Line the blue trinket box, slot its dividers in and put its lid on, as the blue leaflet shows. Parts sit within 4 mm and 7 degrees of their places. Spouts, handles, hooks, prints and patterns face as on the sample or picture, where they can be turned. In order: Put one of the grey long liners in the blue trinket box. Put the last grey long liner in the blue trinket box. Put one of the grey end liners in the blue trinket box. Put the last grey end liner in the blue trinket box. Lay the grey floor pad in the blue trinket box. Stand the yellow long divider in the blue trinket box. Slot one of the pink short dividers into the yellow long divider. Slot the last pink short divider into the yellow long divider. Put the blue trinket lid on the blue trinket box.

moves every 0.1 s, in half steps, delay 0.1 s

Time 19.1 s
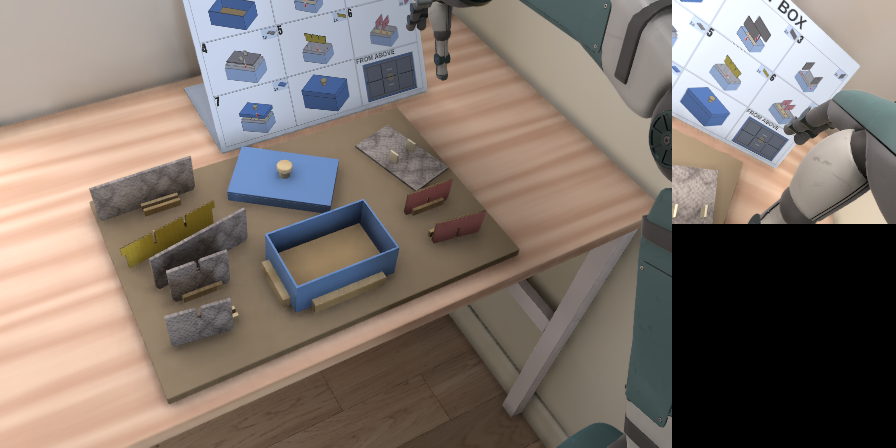C549 R544639453500600500475500597096t515488623i521606624m504606625e577577341

hold
Rm500498500
Ri498500500m500481499
Ri496500500m500456485
Ri495500500m501445462
Rm502459456
Ri498500500
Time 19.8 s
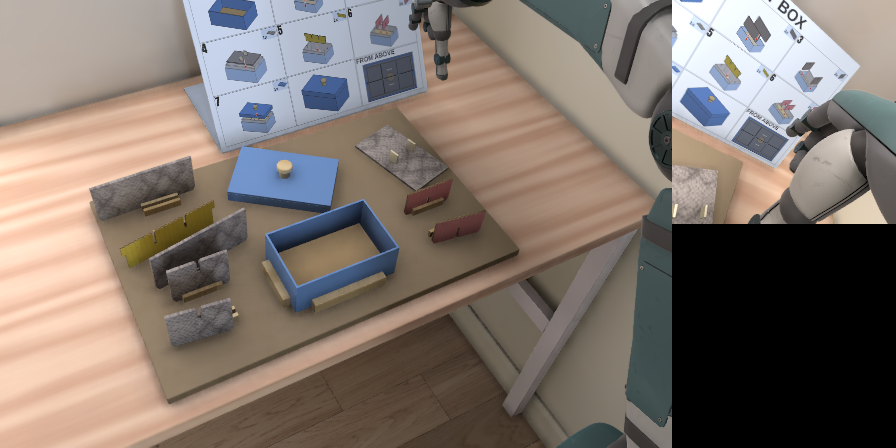C549 R544639453500600500475500597073t515488623i516605624m505548591e577577341

Rm501496487
Rm501498493
Rt500501500i499499500m500500495
R498500495497500499500t500504501i499496501
R492502486495498498500t500506501
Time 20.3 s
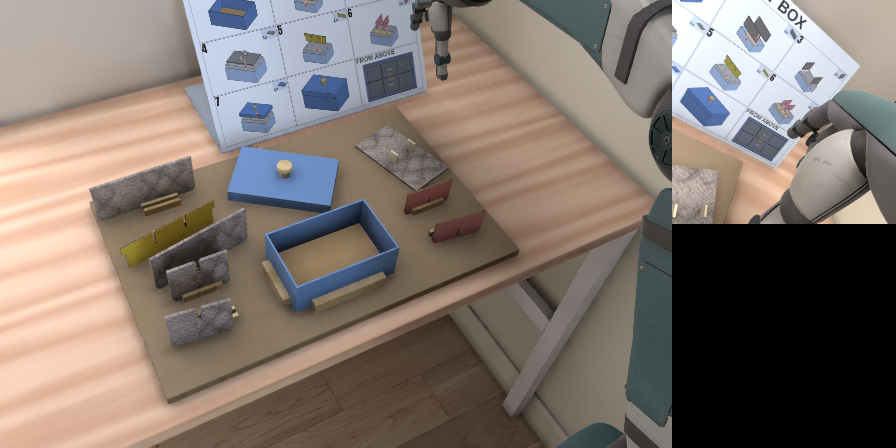C549 R543639453500600499475501597069t515489623i515603624m506544575e577577341

R485506472489496496500t500509501i500492501
R478510457482494495500i500493501
R468510440477490493500t499506500i500494500
R463508423472488491500t500505500i500496500
R463506409466488489500t500505500i500496500
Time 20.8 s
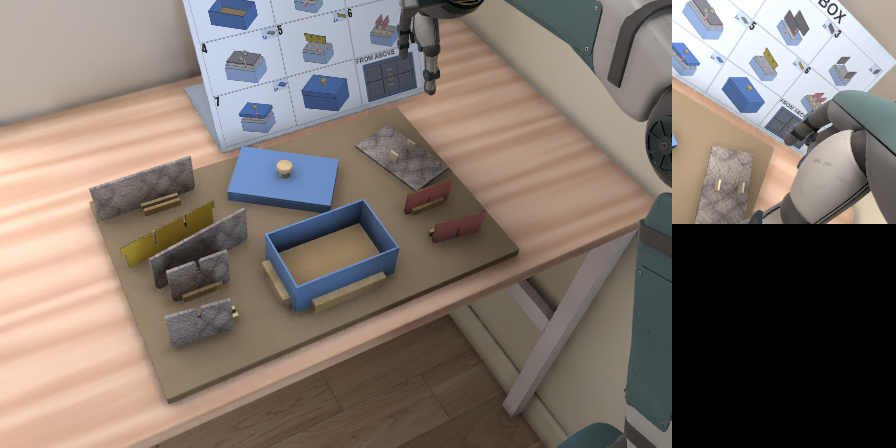C549 R537642438506598482469519593054t515500624i515594625m506544574e575576339

R464502402464488488500t500505498i500495498
R468498400465486485500t500505495i500495496
R473494402465486485500t500505493i500495493
R480492412469488485500t500503493i500496492
R485490428475490487500t500505492i500496492
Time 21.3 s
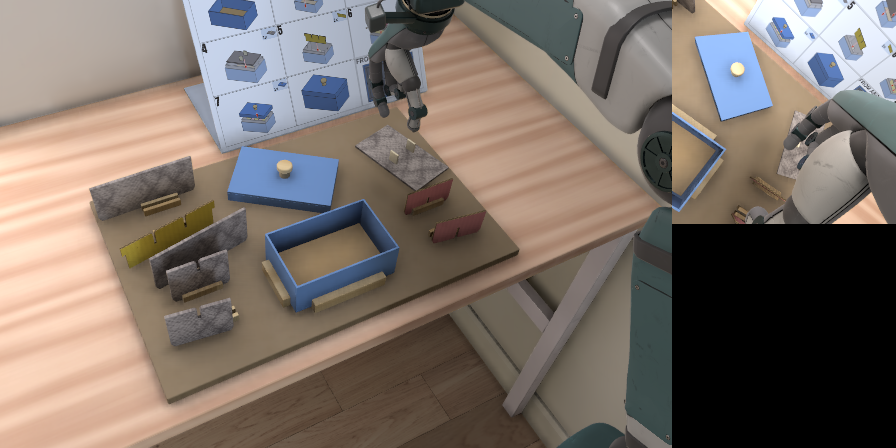C549 R531641414520588456463548580042t515508619i515585620m506544574e572575335

R491490447481492491500t500506491i500496492
R495492465486496493500t500506492i500496493
R498496481t501505494i501496494
Rt501504497i501495497
Rt501504499i501495499
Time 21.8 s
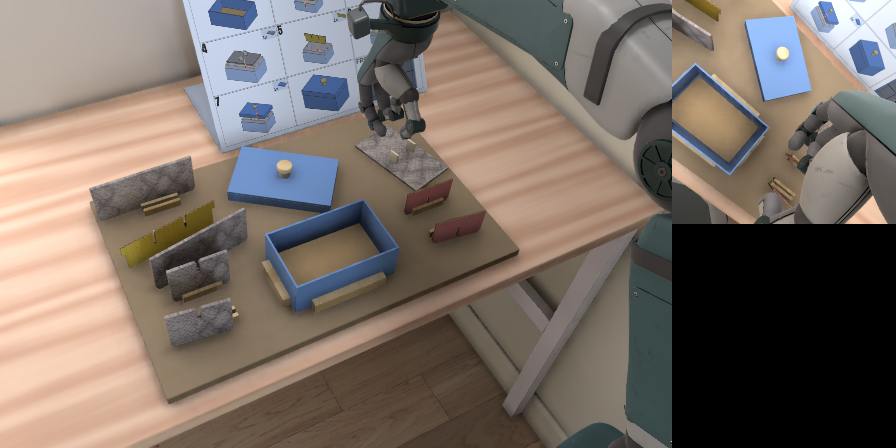C549 R529639403528580447463560571029t516517607i516578608m506544574e571574333

R500500500t500505500i500495500
Rt500505500i500495500
Ri500495500
Ri501495500
Ri501495500
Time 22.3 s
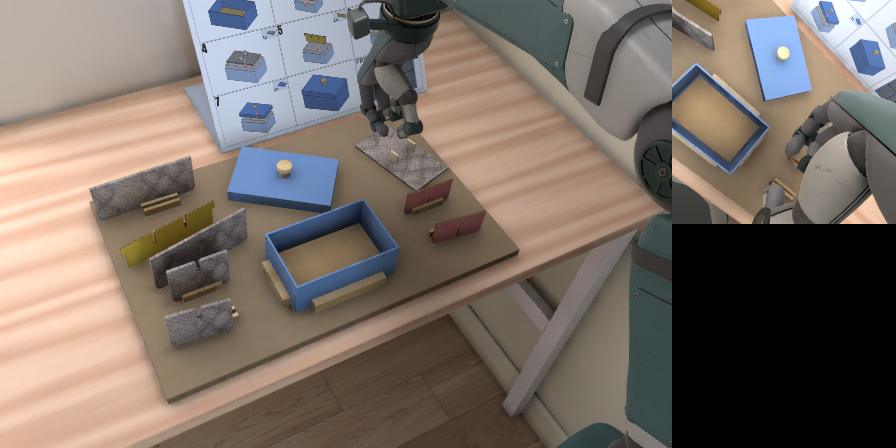C549 R529639403528580447463560571019t516522607i517570608m506544574e571574333

Rt501501500i501495500
R500502500t501503500i501495500e499490503
Rt500504500i500495500e497482503
Rt500504500i500495500e497478503
Rt500504500i500495500e498474505
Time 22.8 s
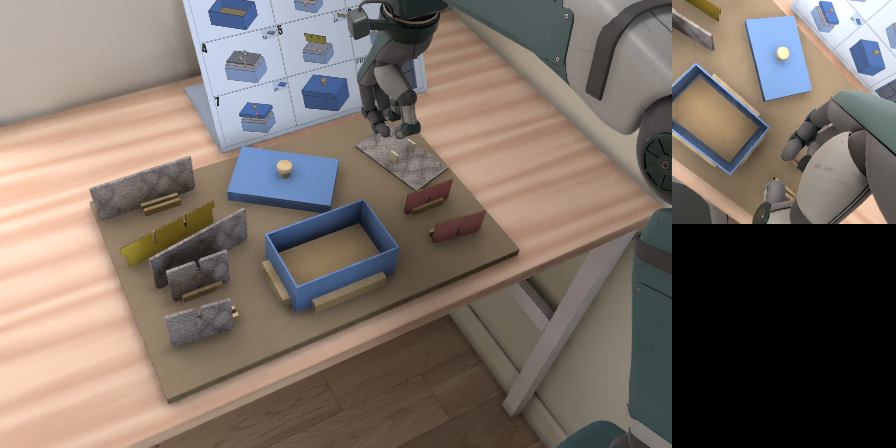C549 R529639403528580447463560571012t517526607i518563608m506544574e571573333

Rt501504500i501495500e498472505
Rt501504500i501495500e498472505
Rt501504500i501495500e498472505
Rt500504499i500495499e498472505
Rt500504499i500495499e498472505
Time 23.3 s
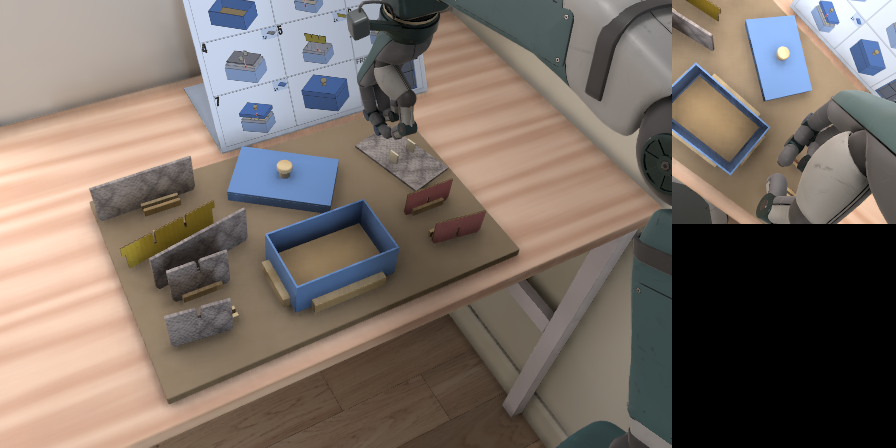C549 R529639403528580447463560571002t518532607i519555608m506544574e571573333

Rt499504500i500496500e498472505
Rt500504500e498472505
Rt500504500e498472505
Rt500504500e498472505
Rt500504500e498472505
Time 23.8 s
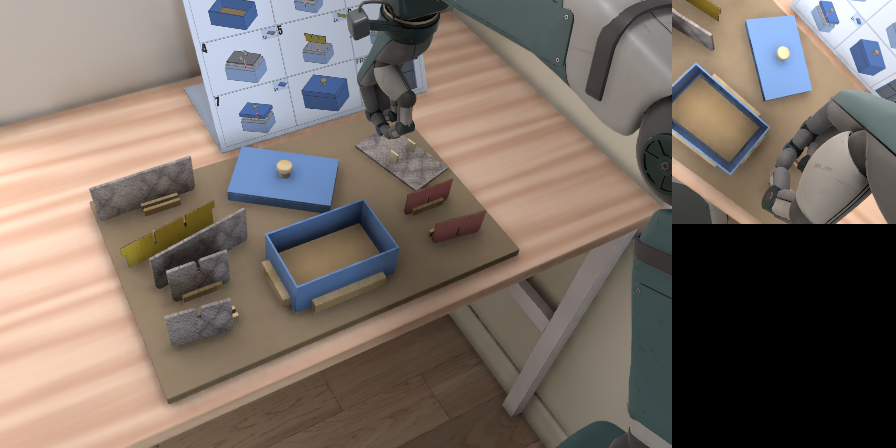C549 R529639403528580447463560571000t518538607i519552608m506544574e571573333

Rt500505500e498472505
Rt500501499i500498499e498472505
Rt501502498i501496498m500500497e498472505
Re498472505
Rt500502499m500500497e498472505
Rt500502499m500500497e498472505
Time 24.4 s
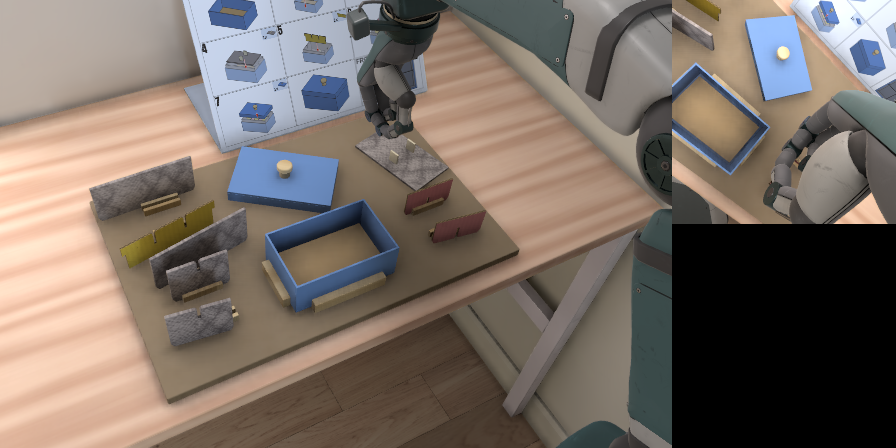C549 R529639403528580447463560571000t518540606i520551608m506544571e571573333

Re498472505
Rm500500498
hold
Rt500501499i500498499 B504500504
B516500514
Ri500499499 B532501527
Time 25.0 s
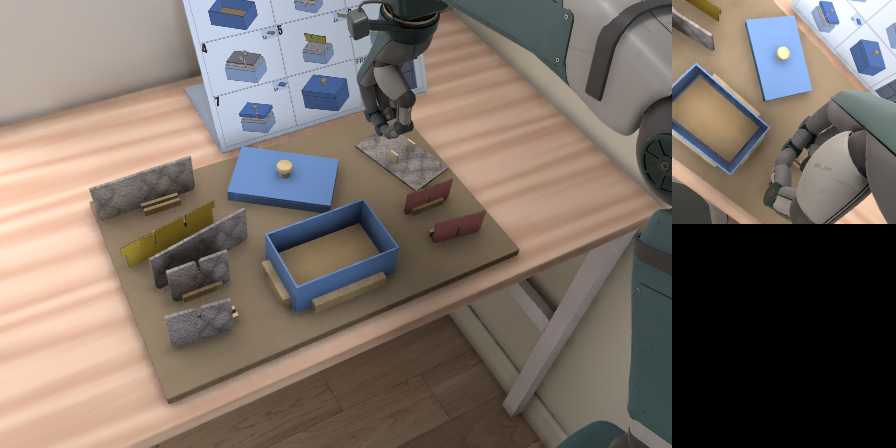C549 R528639403528580447462560571000t518539606i519551608m506544569e568573335

B545501538
R494502501 B550502542
B549502542
B541501535
B526501521
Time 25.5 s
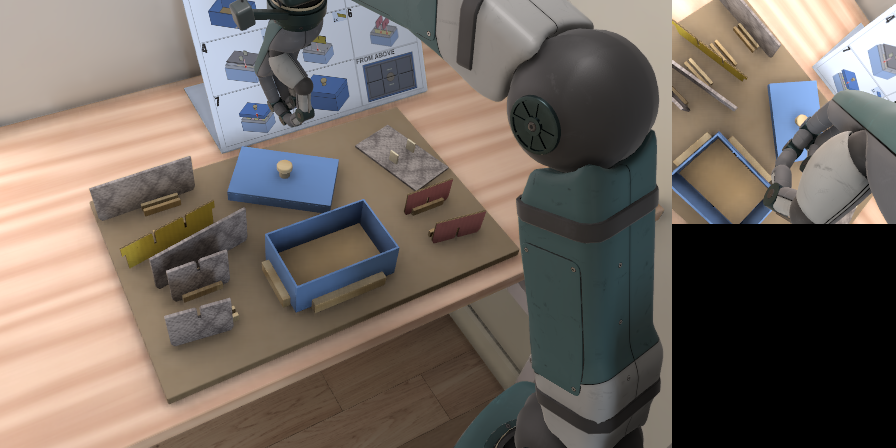C549 R492639407535580452453560565000t518539606i519551608m506544569e542573345

R506498499 B510500509
hold
R504498500
hold
hold
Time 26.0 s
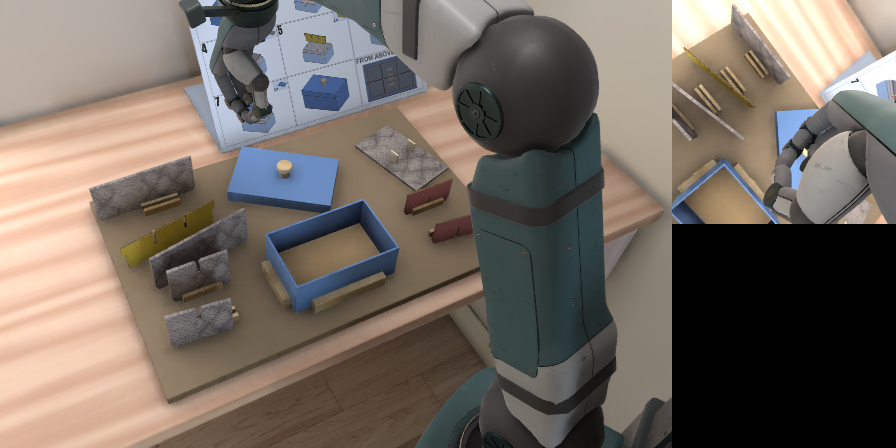C549 R487639407536580453451560563000t518539606i519551608m506544569e540573346

hold
R493512494
R483528488
R470552478503498501500
R461570472503498503500
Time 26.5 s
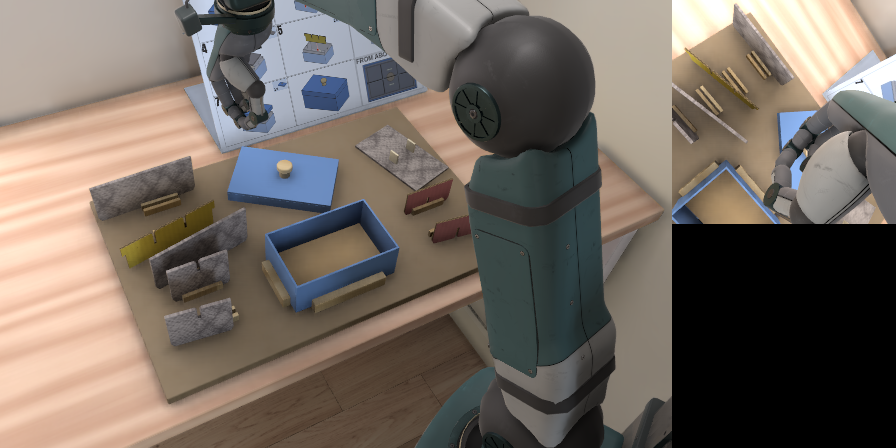C549 R485642406537580453451560563000t518539606i519551608m506544569e539573346

R454582466503498503500
R453586464503496503500
R454584466
R456576467502498504500
R467558476
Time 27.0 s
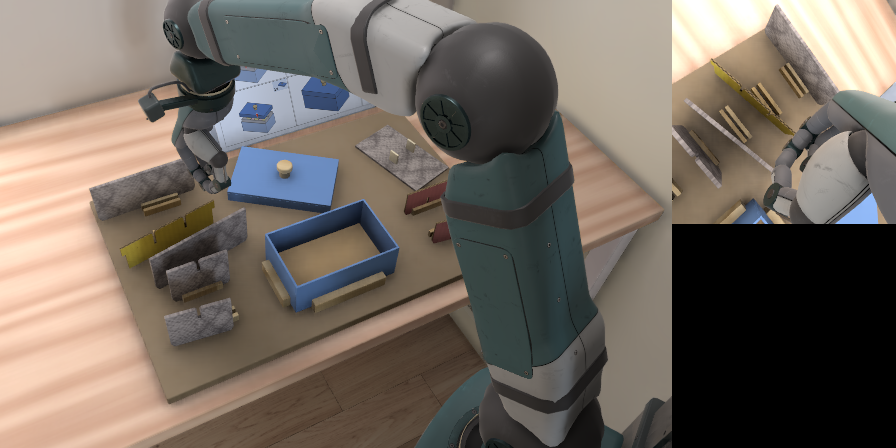C549 R472666396536582455448557563000t518539606i519551608m506544569e531576347

R479536483
R492518493501500502500
hold
R500498500
hold
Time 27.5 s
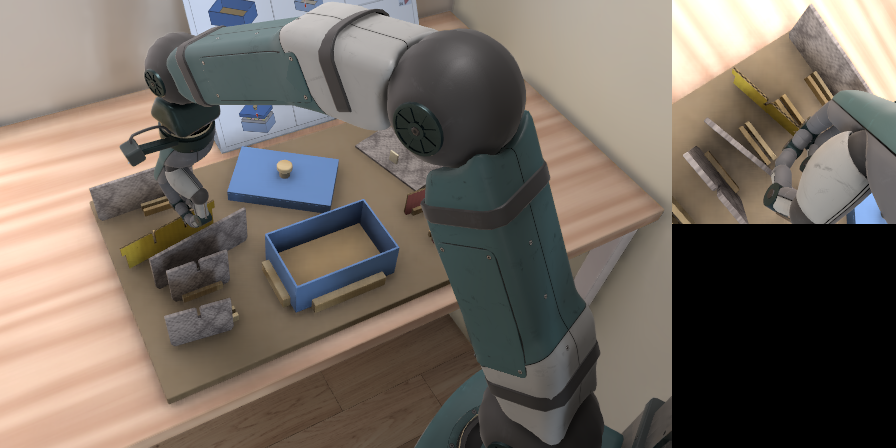C549 R468673393535583456447556563000t518539606i519551608m506544569e529577347

Rt500494509
Rt500498511i501498499
Rt499496511i500498499
R500500500t499496507
Rt499495506
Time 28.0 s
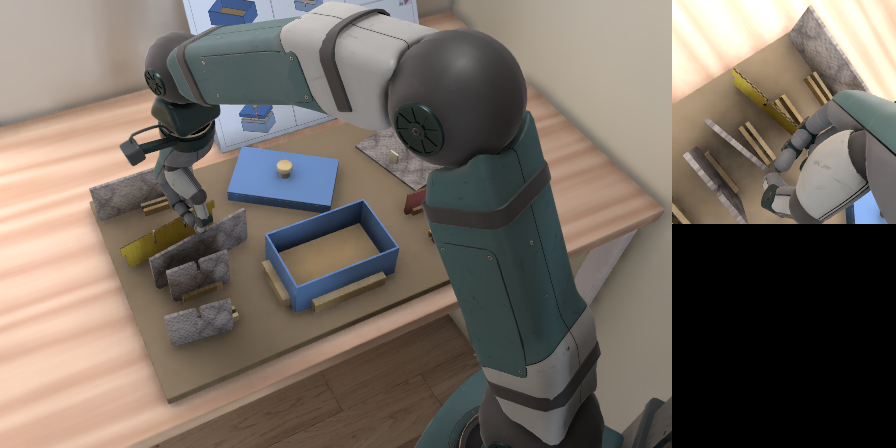C549 R468673393535583456447556563000t517535618i520549607m506544568e529577347

Rt499495504
Rt499496503
Rt499496502
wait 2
R500508500t501499500
R501516502
R501522502
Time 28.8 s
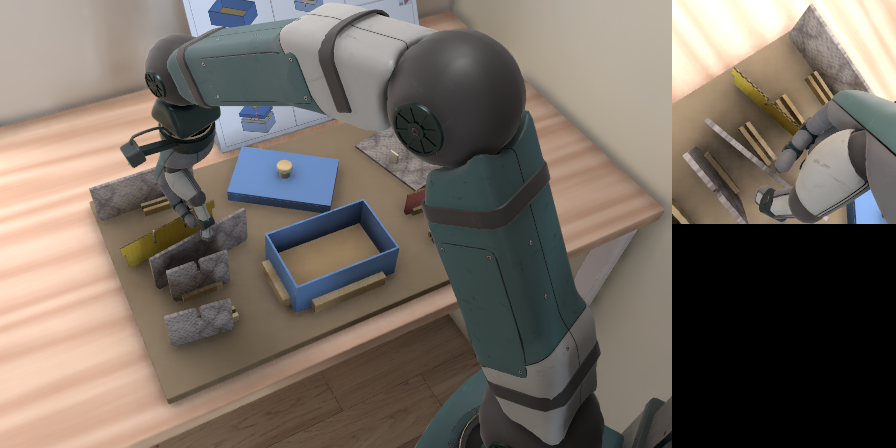C549 R468674393535583456447556563005t516526624i520549607m506544568e529578347

R502524499t501500500
R504520498
R502512499t501501500
hold
hold
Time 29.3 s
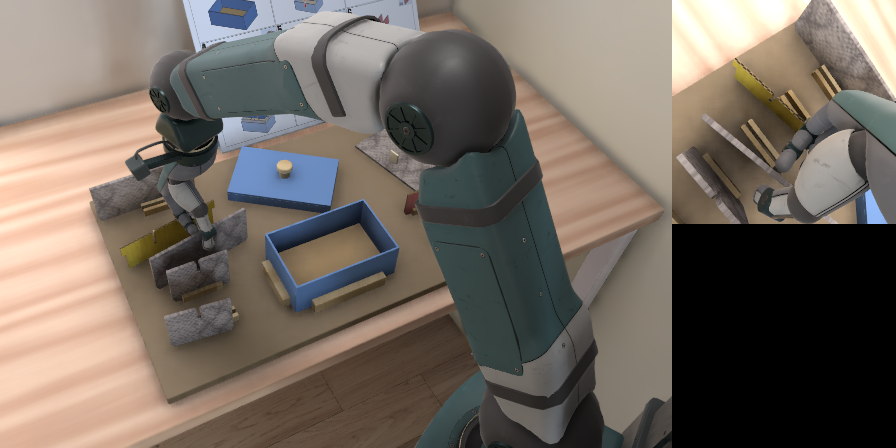C549 R468679393535583456447556563005t517527624i520549607m506544568e528578348

Rt501500500
hold
Rt500497500
Rt501507499
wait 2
Rt501507499
Rt501507499
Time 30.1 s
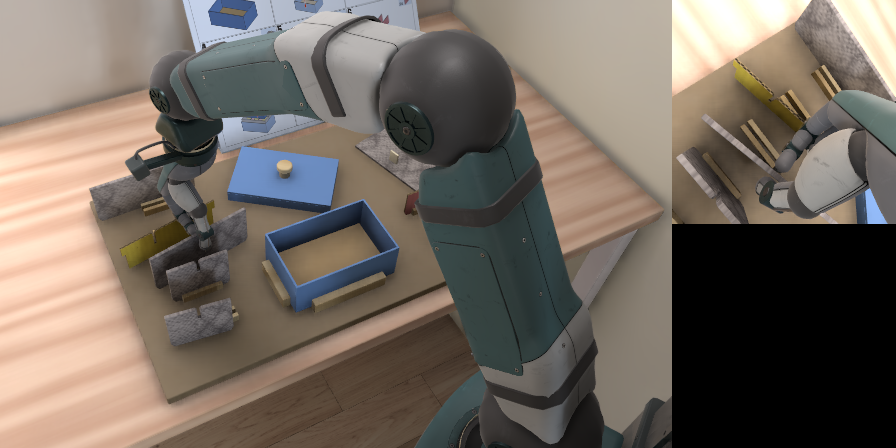C549 R468679393535583456447556563000t519534623i520549607m506544568e528578348

Rt501507499
Rt502507499
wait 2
R500500500t501506498
R500498500
R500490500
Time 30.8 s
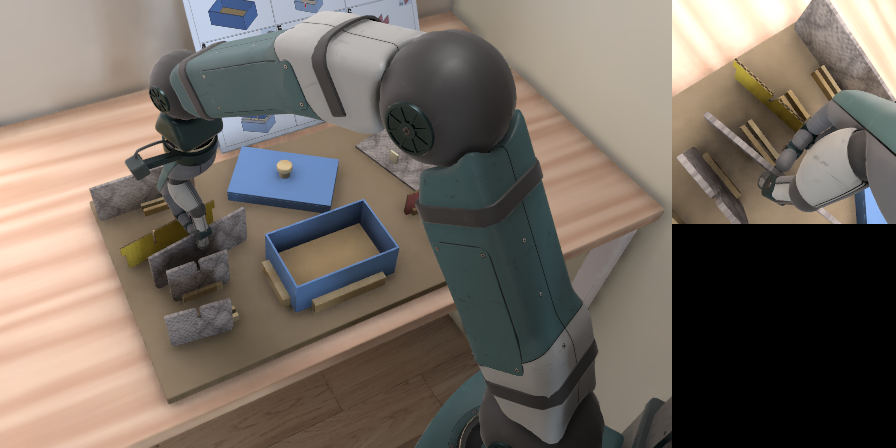C549 R468678393535583456447556563000t519538623i519551607m506544568e528578348

R500480500
R500462500
R500444500
R504432498
R509428500500502500500
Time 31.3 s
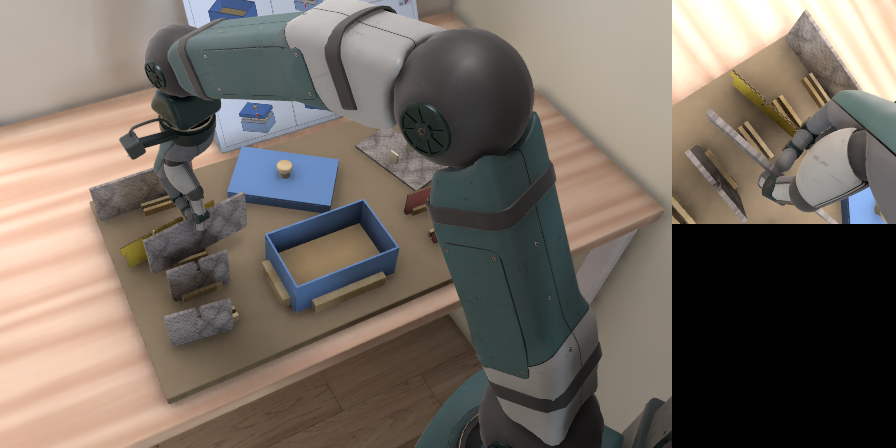C549 R468666393535583457447556564000t519538623i519551608m506544568e531576345

R530442504499508498500
R553464506497516499500
R577486509497526499500
R595502512497532499500
R604510512497534499500
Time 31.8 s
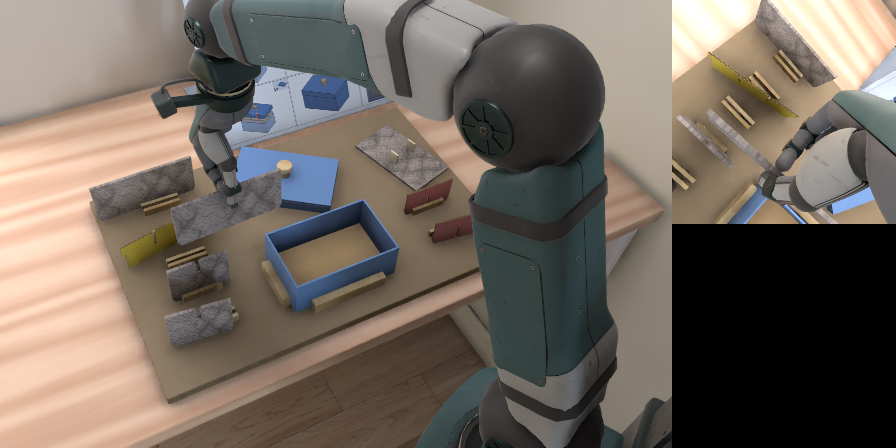C549 R484658394527582450460557572000t519538623i519551608m506544568e542571340

R606514511497534499500
R602514511497532499500
R593512511497530499500
R570508508497522499500
R544506504499514498500
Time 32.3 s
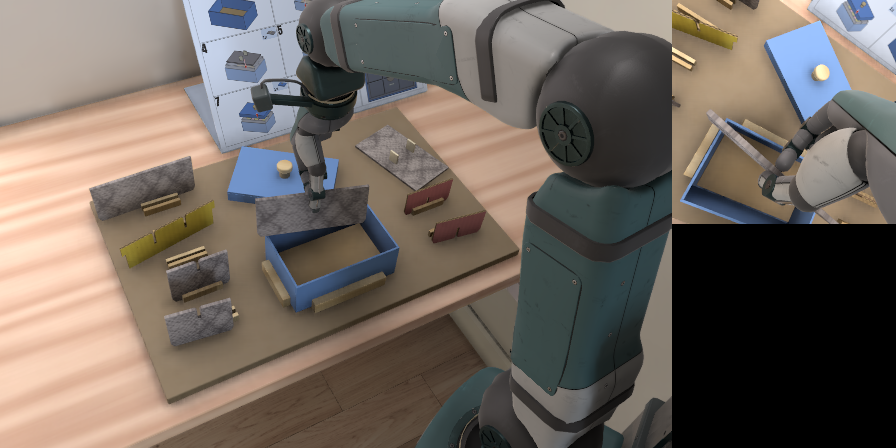C549 R509661397512581443482558579000t519538623i519551608m506544568e553568333

R521504502500506500500
R507500501500502500500
hold
hold
R498504501503496501500
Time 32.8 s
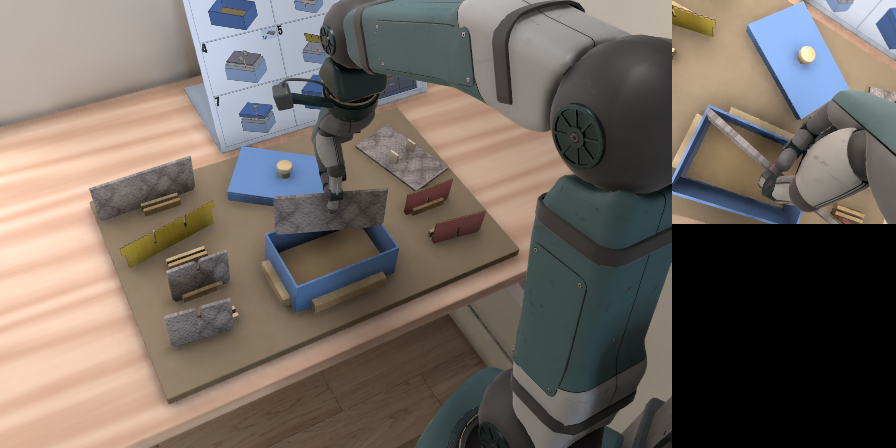C549 R512661397510581442485559580000t519538623i519551608m506544568e554567333

R497510499505494502500
R497518499
R497524499503496501500
R497528503503492501500
R496526506505486502500
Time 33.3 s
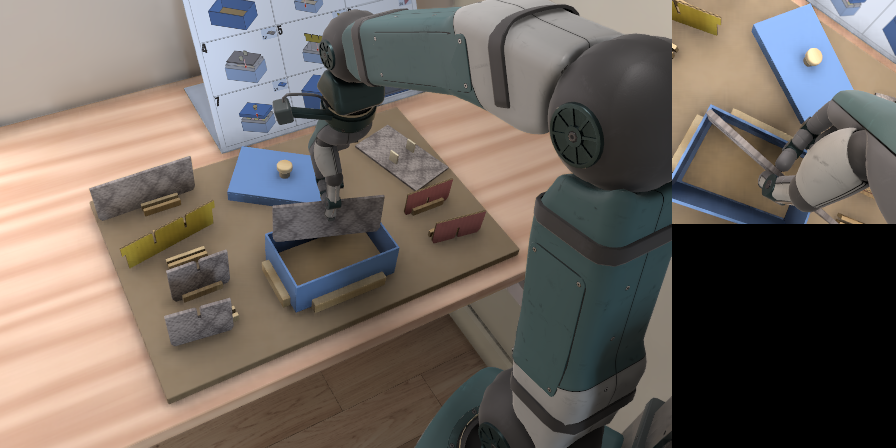C549 R511667397512583445479556580000t519538623i519551608m506544568e553568334

R491520513508478503500
R488512517510470502500
R488510517510470502500
R489510514507474501500
R492512510504484500500
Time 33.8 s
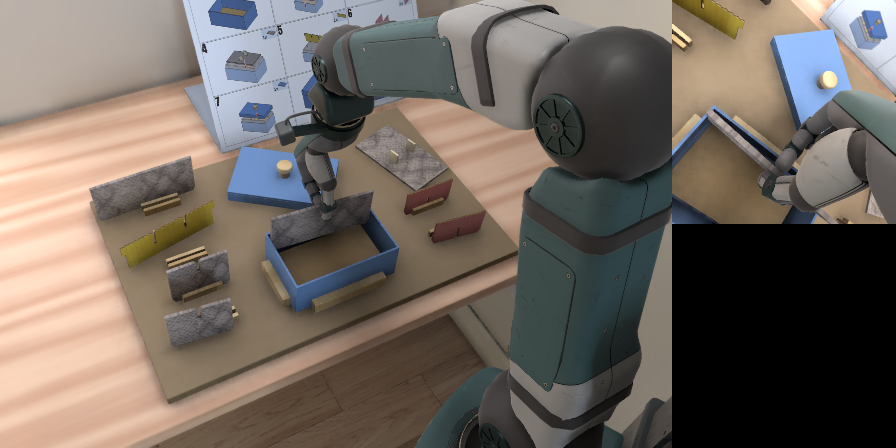C549 R509671401523587456459550576000t519538623i519551608m506544568e551568337

R493512508503494501500
R496514506
R498514505
R499514503
R499514503
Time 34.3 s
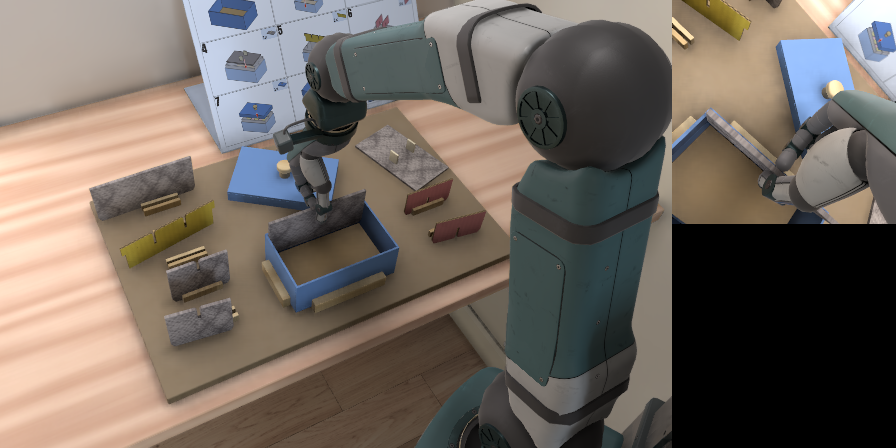C549 R508675403524587458457549576000t519538623i519551608m506544568e549569339

R498512501
R500508500
hold
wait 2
Rt500497500
hold
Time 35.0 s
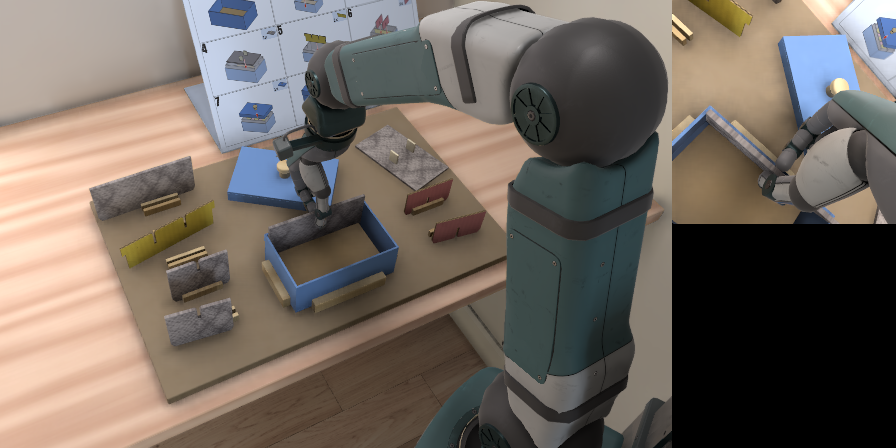C549 R508676403524587458457549576000t519538623i519551608m506544568e549570340

hold
hold
Rt500499501
hold
hold
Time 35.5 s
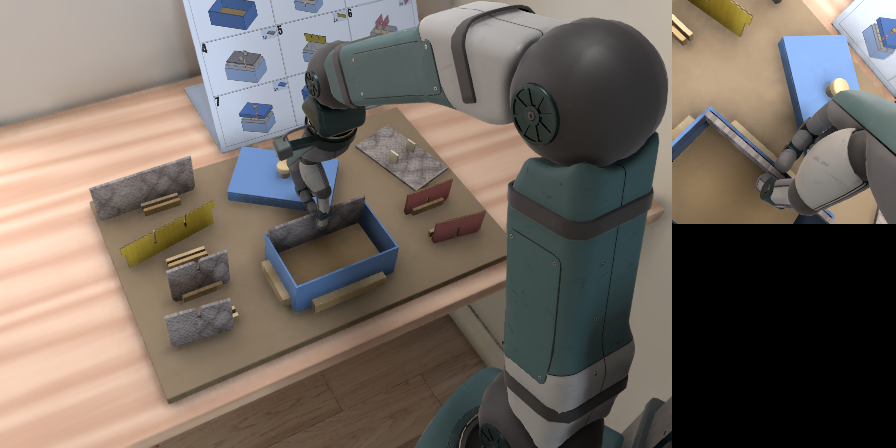C549 R507676403524587458457549576000t519535624i519550607m506544568e549570340

Rt501500500
R500500500500498500500
hold
hold
Rt501500500
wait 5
Rt493479501
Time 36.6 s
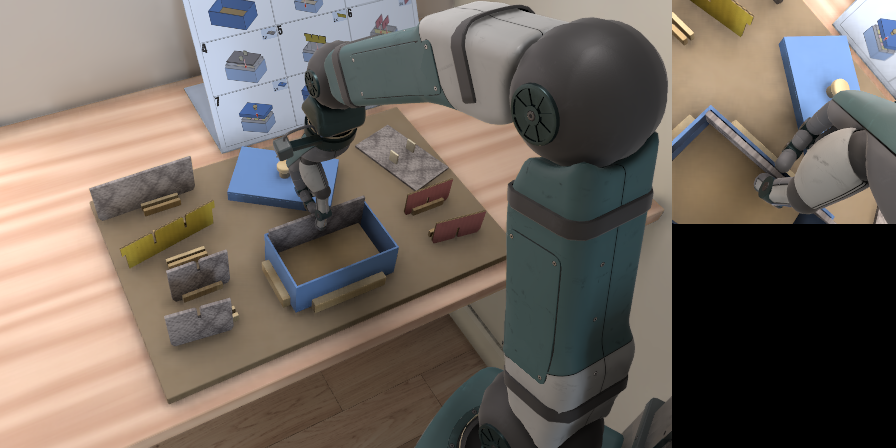C549 R508676403524587458456549576000t521535624i519550607m506544568e549570340

Rt494479501
Rt495483500
hold
hold
hold
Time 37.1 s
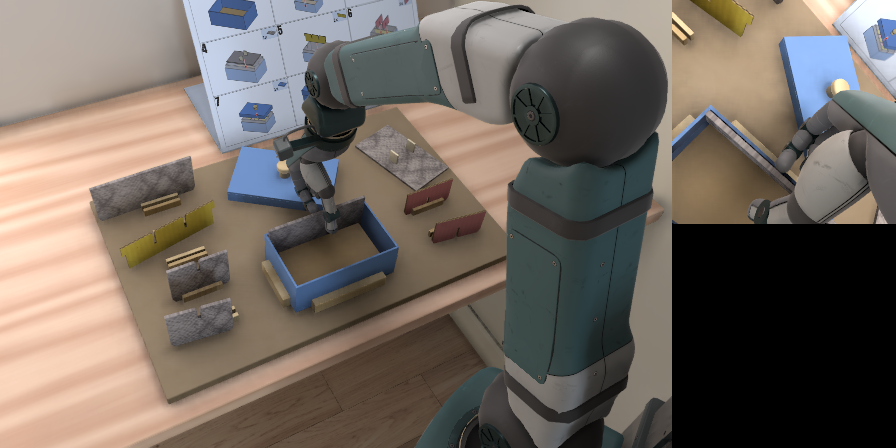C549 R508676403524587458456549576017t515514624i519550607m506544568e549570340

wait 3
R499496503t500501500
R497490503
R491478504
R481466506
R455466512496502500500
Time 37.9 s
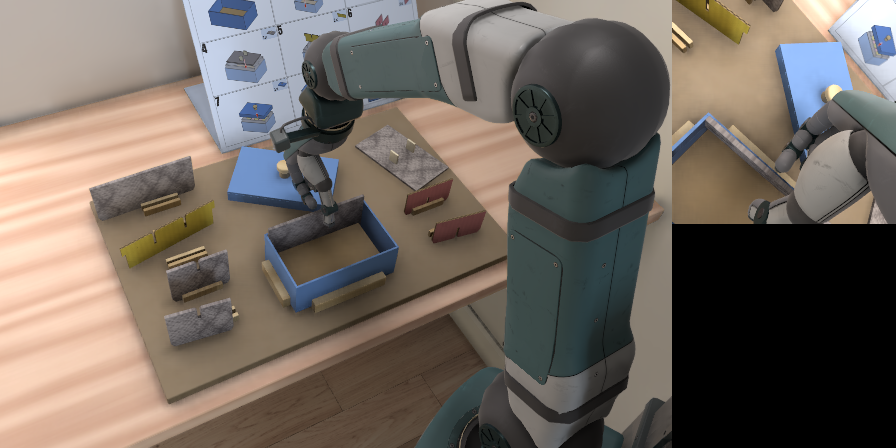C549 R505672404524588458456548576017t515515624i519550607m506544568e549569340

R427476518493502499500
R403488524492502497500
R393496527492502497500
R389500526494502496500
R389502526494504496500
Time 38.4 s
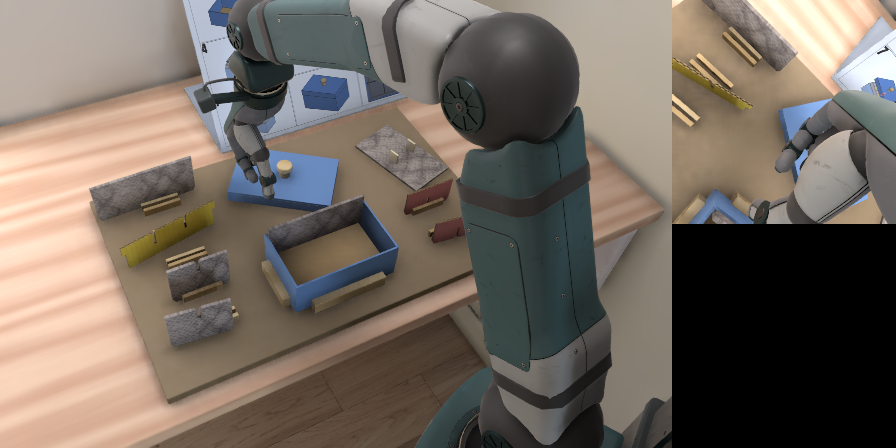C549 R480668411526584452459555573017t515515624i519550607m506543568e534577352

R389504526494502496500
R390508528497500497500
R395512526497498497500
R403514524
R425512519499498498500
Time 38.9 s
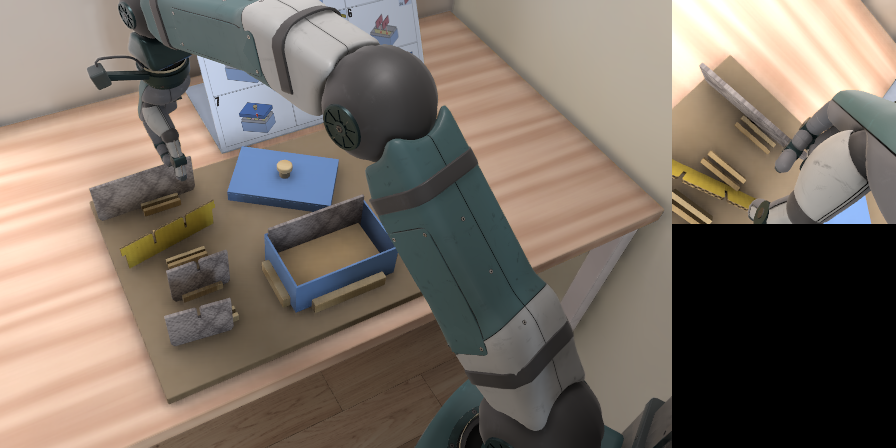C549 R451671418529580448461560570017t515515624i519550607m506543568e514598365

R453508513
R478502505
hold
hold
R501500502500500500500
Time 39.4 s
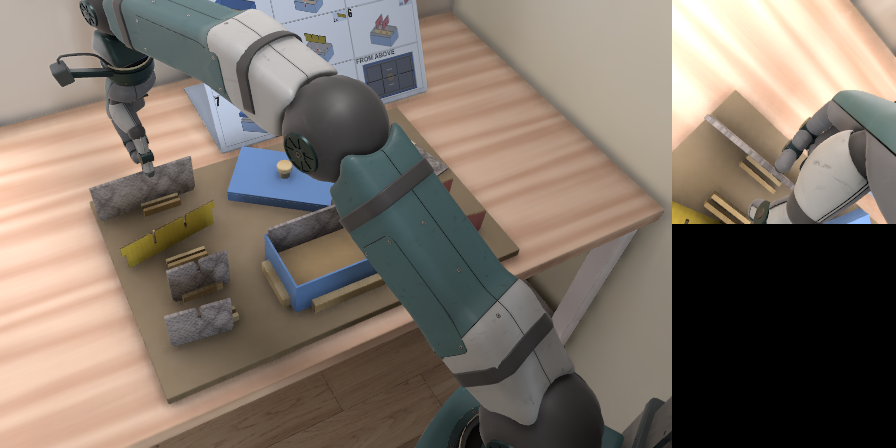C549 R445672419530580448461560570017t515515624i519550607m506543568e509605368

hold
R500500500
Rt500496500
Rt500505500
hold
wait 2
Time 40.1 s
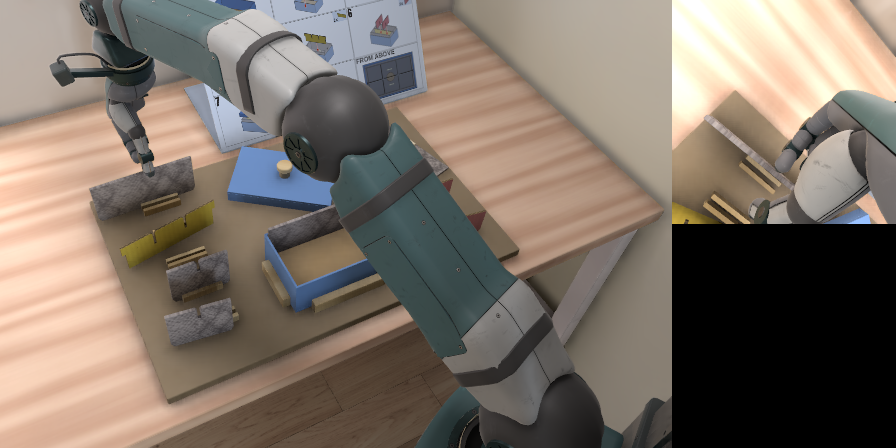C549 R445672419530580448461560569013t515518624i519550607m506544568e509605368

hold
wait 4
R498506501t501499500
R498514501500498500500
R498522501
R499524498t501499500
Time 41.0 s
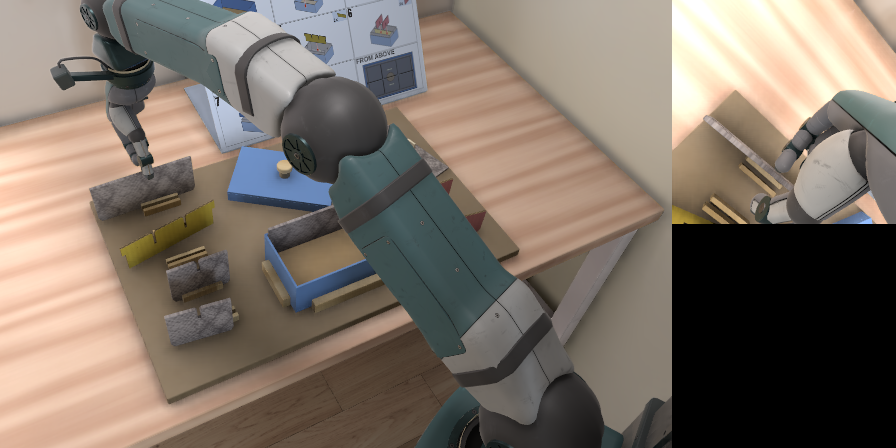C549 R445674420530580448460560569013t516519624i519550607m506543568e508606368

R501520497
R501512497
hold
Rt501500500
hold
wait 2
